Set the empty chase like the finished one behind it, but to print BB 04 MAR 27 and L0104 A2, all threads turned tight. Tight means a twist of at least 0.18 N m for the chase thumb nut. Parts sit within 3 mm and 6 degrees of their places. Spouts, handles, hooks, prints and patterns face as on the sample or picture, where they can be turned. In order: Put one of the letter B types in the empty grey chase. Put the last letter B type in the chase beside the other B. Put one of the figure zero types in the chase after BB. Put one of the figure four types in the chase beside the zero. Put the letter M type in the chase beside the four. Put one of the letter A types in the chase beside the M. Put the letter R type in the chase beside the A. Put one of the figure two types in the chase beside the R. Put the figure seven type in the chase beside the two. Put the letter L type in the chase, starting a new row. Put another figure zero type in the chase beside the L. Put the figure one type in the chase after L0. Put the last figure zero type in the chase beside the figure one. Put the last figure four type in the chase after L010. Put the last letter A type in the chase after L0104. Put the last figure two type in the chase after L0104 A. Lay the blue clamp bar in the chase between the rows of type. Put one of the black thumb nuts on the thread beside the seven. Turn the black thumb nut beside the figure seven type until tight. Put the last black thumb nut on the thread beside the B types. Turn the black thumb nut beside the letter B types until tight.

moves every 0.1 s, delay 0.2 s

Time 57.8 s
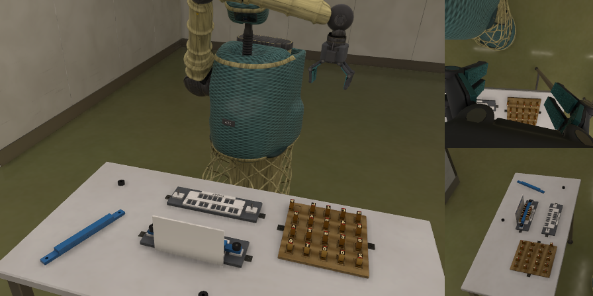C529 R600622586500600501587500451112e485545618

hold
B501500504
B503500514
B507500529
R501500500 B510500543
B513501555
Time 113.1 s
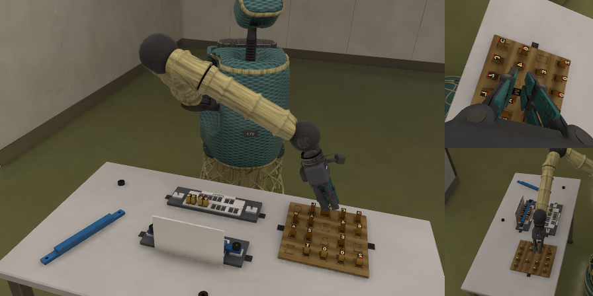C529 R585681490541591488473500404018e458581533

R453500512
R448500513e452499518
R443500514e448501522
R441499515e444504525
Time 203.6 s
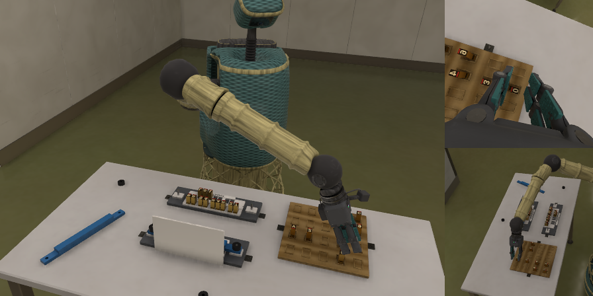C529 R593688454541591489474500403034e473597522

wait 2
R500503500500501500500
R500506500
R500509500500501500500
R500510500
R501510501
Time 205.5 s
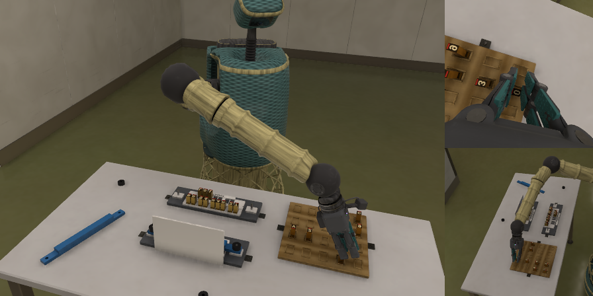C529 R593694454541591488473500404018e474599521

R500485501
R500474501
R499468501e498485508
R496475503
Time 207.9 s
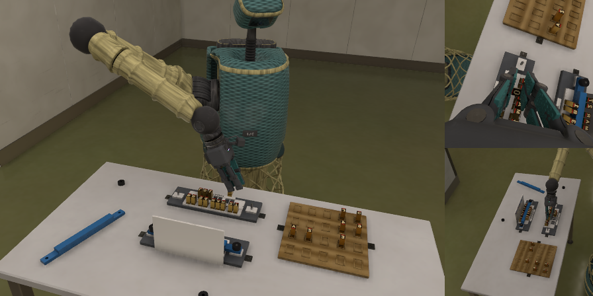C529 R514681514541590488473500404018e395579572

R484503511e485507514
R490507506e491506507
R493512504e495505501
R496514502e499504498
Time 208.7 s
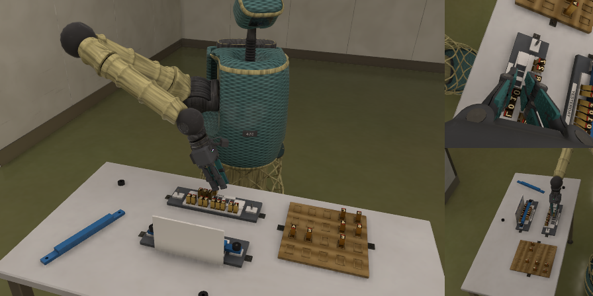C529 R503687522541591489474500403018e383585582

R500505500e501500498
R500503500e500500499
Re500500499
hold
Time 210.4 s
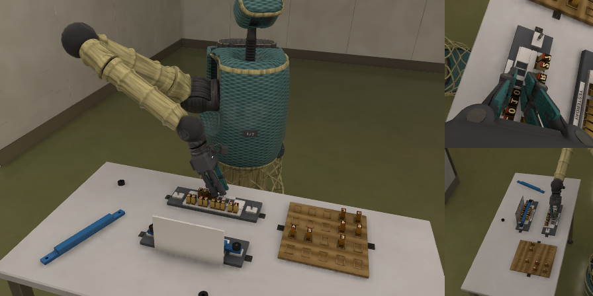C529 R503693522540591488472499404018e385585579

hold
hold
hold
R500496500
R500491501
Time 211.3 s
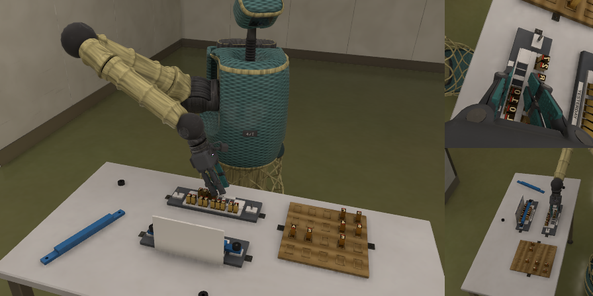C529 R503690522540591488472500404031e384585581

R517494492500514500500
R523499490500520500500e541463490
R527500489500525500500e545467485
R528500487500526500500e547471483
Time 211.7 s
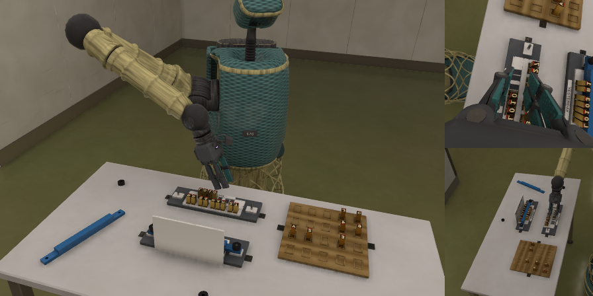C529 R507684520538591483459500409031e391576582

R527499487500526499500e551472484
R527499487500527499500e551476483
R529500488500528500500e556477483
R530500487500529500500e552487478
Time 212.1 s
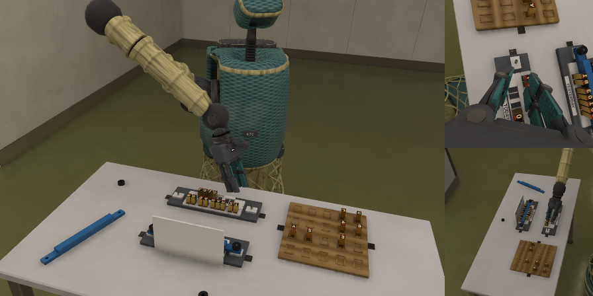C529 R518684514529591470429500430031e412563574

R533499485500533500500e544503468
R537500483500538499500e541517456
R540500482499540499500e552515458
R541500483499541499500e569502472
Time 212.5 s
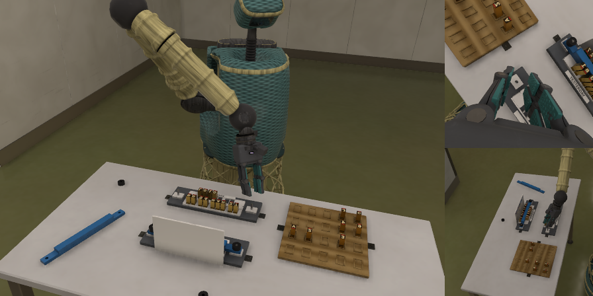C529 R532683508513591461405499468031e433558564

R543499486500542500500e580495484
R545499486500544500500
R545500485500545500500
R546501485500545499500
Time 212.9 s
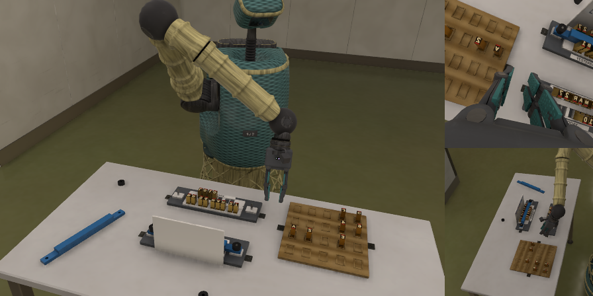C529 R549683501488591460404500528031e461561550

R547500486500545499503
R546500487500544500500
R544500488499542500500
R541501489499538500500
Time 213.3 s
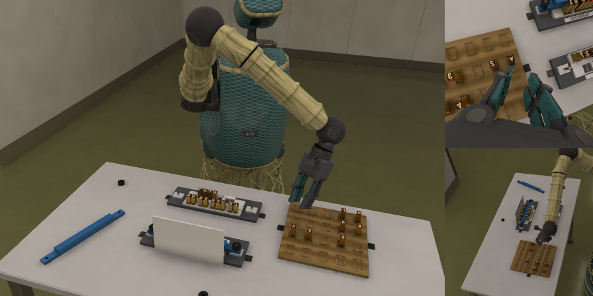C529 R569684494466591477443500582034e494565545

R537501491500533500500
R530503492500527500500
R523505494500521500500
R516505496499515499500
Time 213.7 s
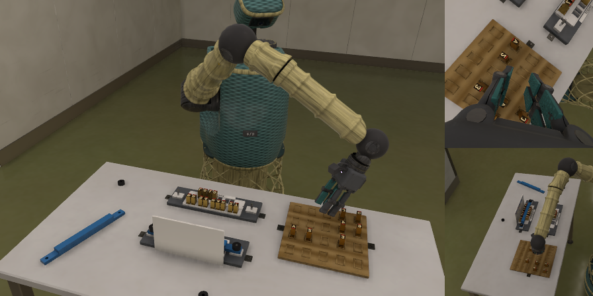C529 R587684490457590499498500600034e517577542

R511504497499510499500
R507503498500506500500
R504504499500504500500
hold
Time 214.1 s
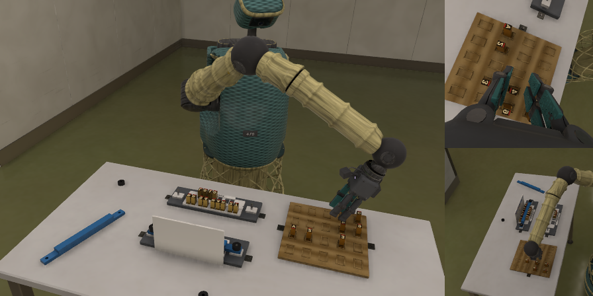C529 R595686487459591510523500597034e525584540

R500501500
hold
hold
hold
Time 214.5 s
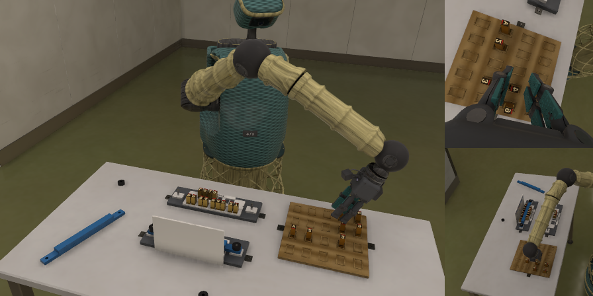C529 R596687487459591511526500596034e526585540

hold
hold
R500503500500501500500
R499506500
R499509500500501500500
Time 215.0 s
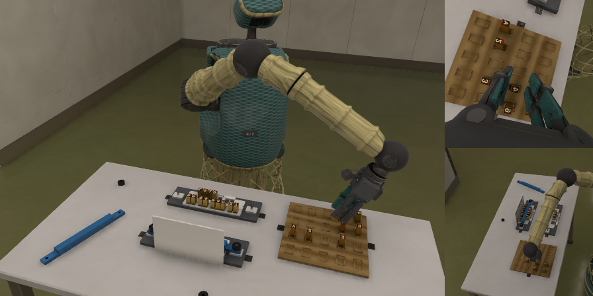C529 R596687487459591511526500597034e526585540

R500510500
R500510500
R500509500
R500506500
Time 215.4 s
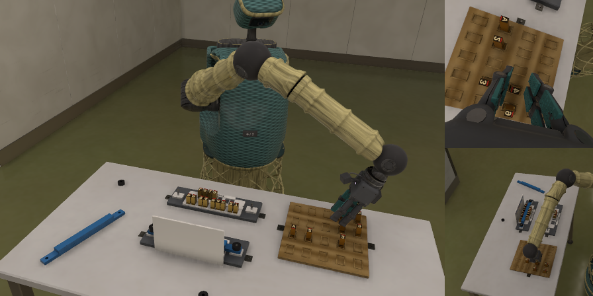C529 R596690487459591512528500596034e526587539

R500504500
hold
hold
R500500500500500500466
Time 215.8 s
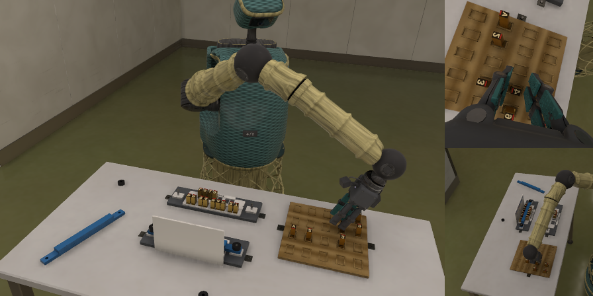C529 R596693487459591512527500596034e527588538

hold
hold
hold
hold
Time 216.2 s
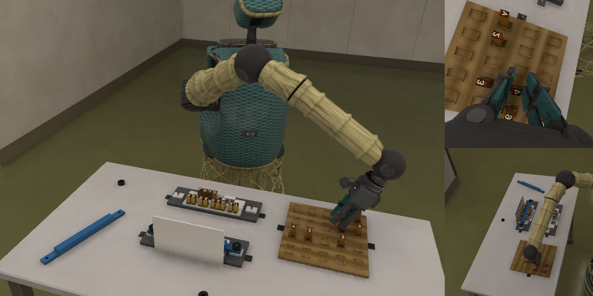C529 R596694487459591512527500596018e527589538

hold
R500492501
R500484501
R500475500
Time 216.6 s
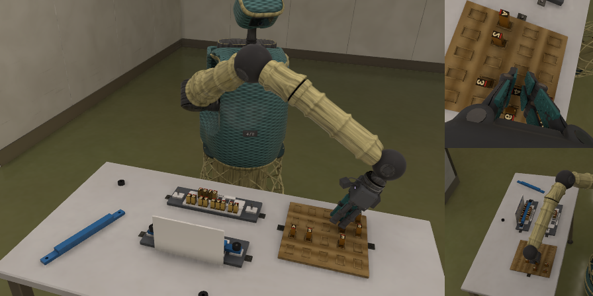C529 R596694487459591512527500596018e527589538

R498471500500499500500
R495476501500496500500
R491487503500492500500
R486496504500486500500
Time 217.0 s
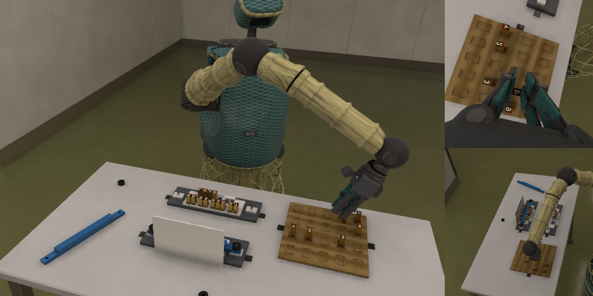C529 R596683487459591511526500597018e525584540

R480499505500480500500
R472499507500474501500
R466499509500468500500
R462499510500463500500
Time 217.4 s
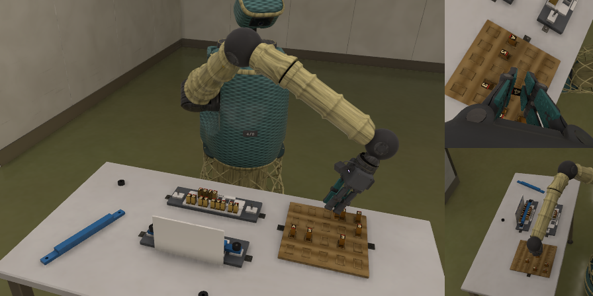C529 R588681489458591501502500600018e519578542

R459499511500460500500
R457499512500457500500e438478506
R456499513500455500500e431482506
R456499514500455501500e426487507
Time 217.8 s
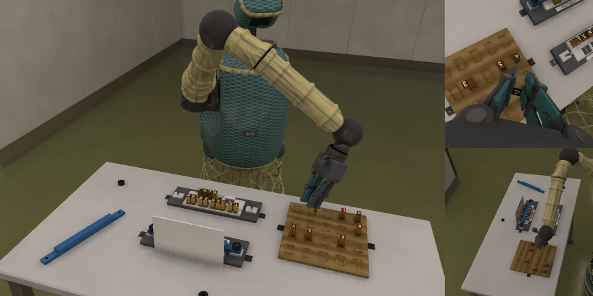C529 R572681493464591478447500585018e500566546

R457499515500455501500e422493508
R459499515500456500500e419499509
R461500515501458500500e424500515
R462500515501460501500e427504518
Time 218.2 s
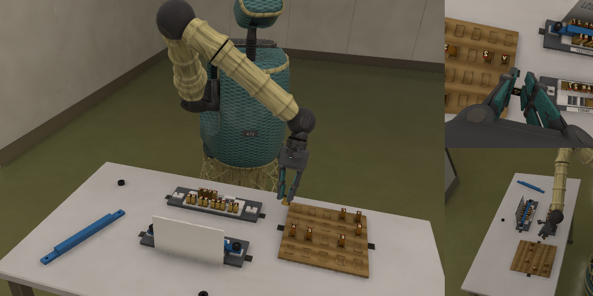C529 R553681500486590459405500532018e469560549

R464500516500461501500e434502525
R465500515500462500500e435507525
R468499515500465500500
R469500514500467501500
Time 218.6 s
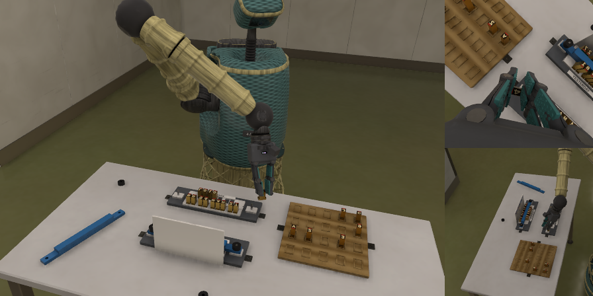C529 R537681506512590459404500473018e437561558

R469501513500468501500
R470500514500469501500
R471500514500470501500
R472500513501471501500e451538518
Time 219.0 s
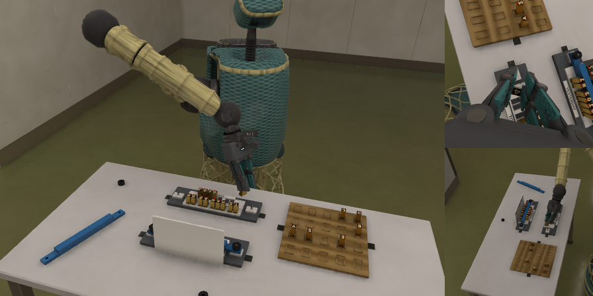C529 R523681513530590469428500430018e408572566

R475500512501474500500e459536516
R481500510500480500500
R486502507500485501500
R491508504500490501500
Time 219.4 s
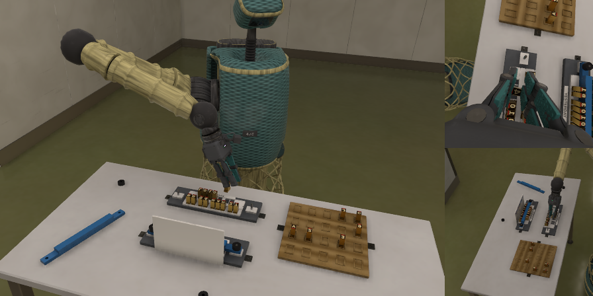C529 R512681519540590483461500408018e386589574

R494512502500494501500
R496514501
R499512501
R500510501
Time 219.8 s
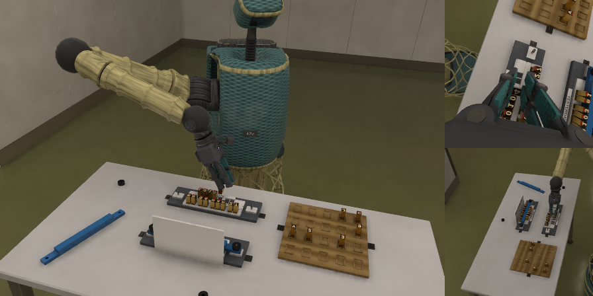C529 R508685520541591489474500403018e379596576

R500509500500500500500
R500507500
R500506500
hold
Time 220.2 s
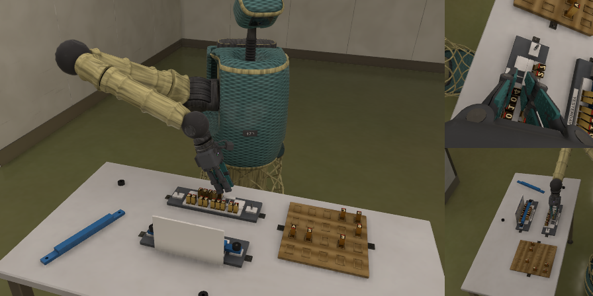C529 R507689521541591489474500403018e380598574

hold
hold
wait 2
R499501500500501500500
R499503500500502500500
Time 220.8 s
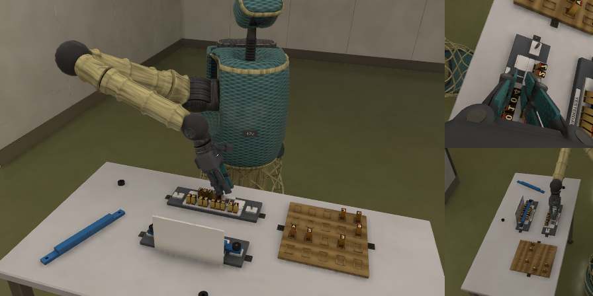C529 R507691521541591489474500403018e380598574

R499504501
R500504501
R501504500
R501504500
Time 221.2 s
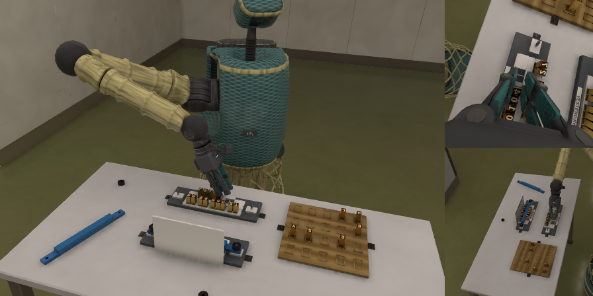C529 R507692521541591488472500404018e380598574

R501503501
R500502501
hold
hold
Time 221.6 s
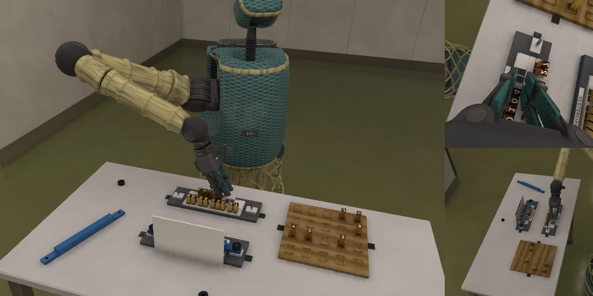C529 R507693521540591488472500404018e380599573

R500503501500500500513
hold
hold
hold
R501496500
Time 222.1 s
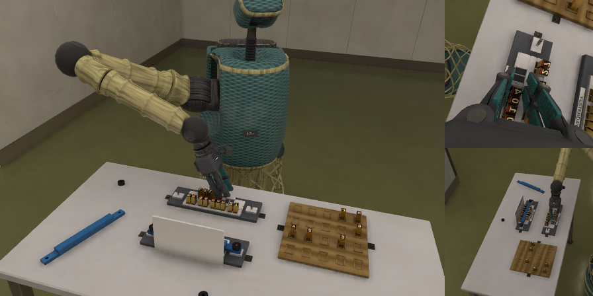C529 R507694521541591488472500404031e380599573

R501490500
R501483500
R501476500500502500500
R503478498501505500500
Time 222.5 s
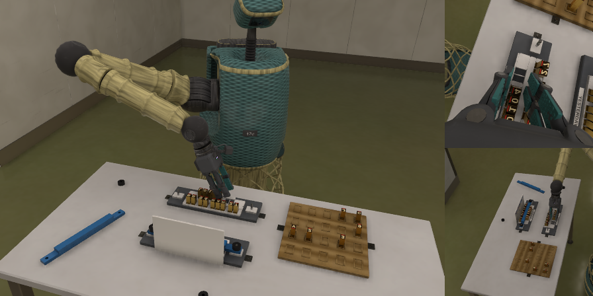C529 R507692521541591488472500404031e380598574

R506486495500509500500
R510494491500514500500
R513498489500520500500
R516500486500525500500
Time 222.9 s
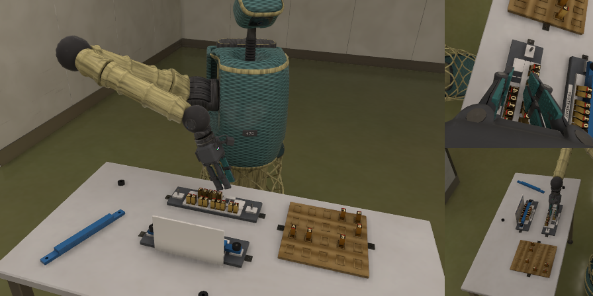C529 R508684520540591485465500406031e381594576

R518500484500529500500
R519499483500532500500
R519499483500534500500
R519499482500535500500
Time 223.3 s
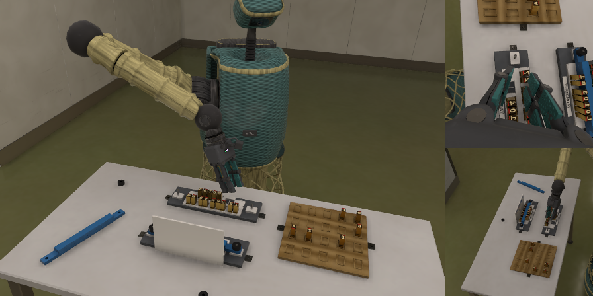C529 R514684514532591473435500424031e395579572

R520500481500537499500e561471484
R521500481500539499500
R522499481500542500500
R523499480500544500500
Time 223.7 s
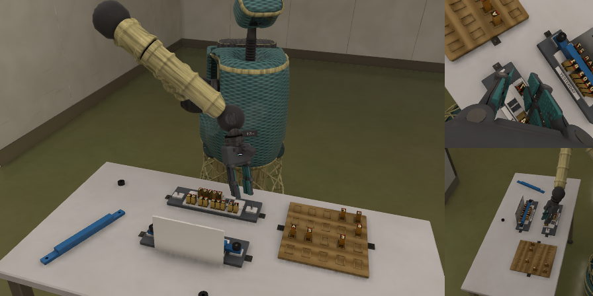C529 R521683507517591462408500460031e420564565

R524500481500545500500
R523500482500545500500
R523500482500545500500
R525500483500545500503
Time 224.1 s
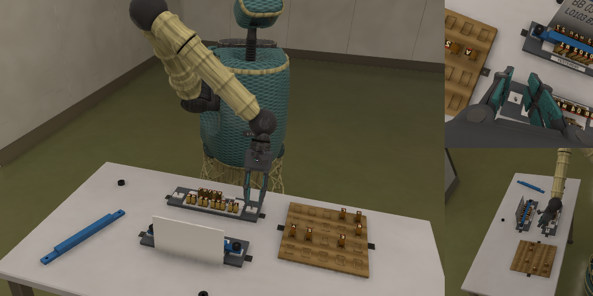C529 R532683497487591460405500530031e451556558

R525500484500545500500
R525500485500544500500
R524500486500541500500
R523501487500537500500
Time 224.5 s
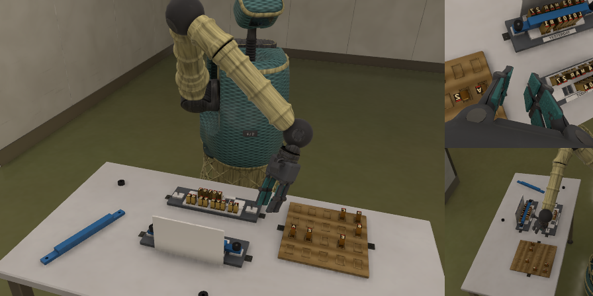C529 R542683489465591477445500584034e478558551

R520502489500532500500
R517504491499527500500
R512505493499520500500
R509504495500514500500
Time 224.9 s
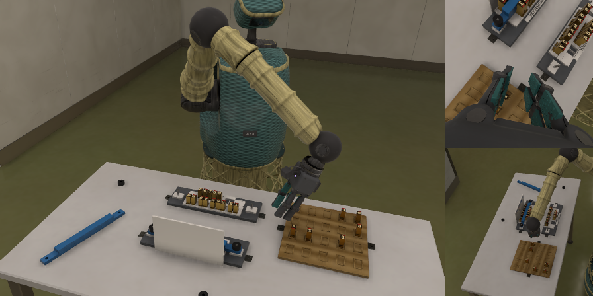C529 R552684484458591500499499600034e495566545

R506504497500510500500
R504504498500506500500
R502503499500503500500
R500502500
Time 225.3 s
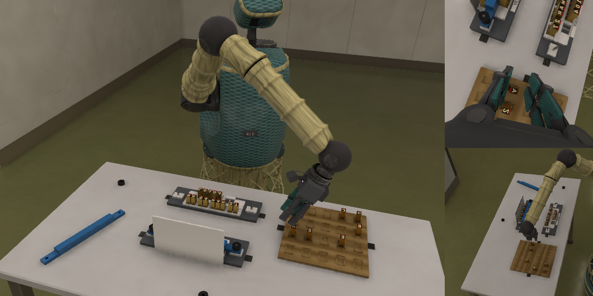C529 R556686481459590510523500597034e501570542

hold
hold
hold
hold
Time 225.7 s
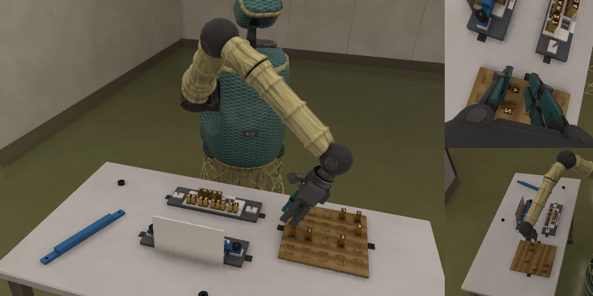C529 R557687481459590511526500597034e501571542

hold
R500503500500501500500
R500506500500502500500
R500509500
R500511500
R501510500
R501508500
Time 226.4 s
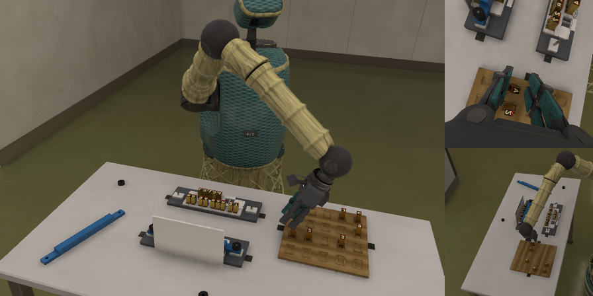C529 R557689481459590512527500596034e502572541

R500506501
R500504501
hold
hold
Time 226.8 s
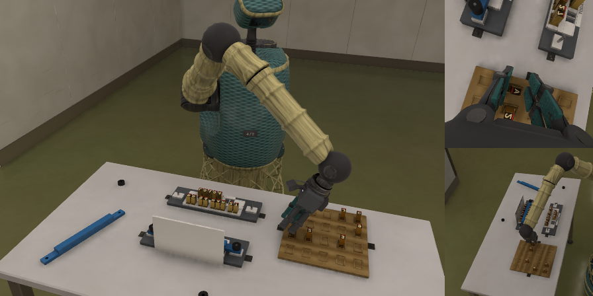C529 R557693481459590512527500596034e503574540

R500500500500500500466
hold
hold
hold
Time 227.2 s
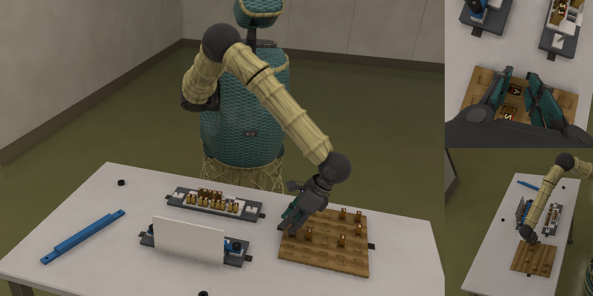C529 R557693481459590512527500596029e503574539

hold
hold
R500493500
R500485500
R500475501
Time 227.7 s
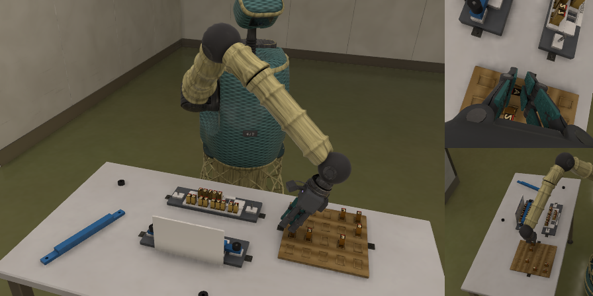C529 R557693481459590512527500596018e503574539

R499470501500499500500
R498476502500496500500
R495487503500493500500
R492496504500487500500
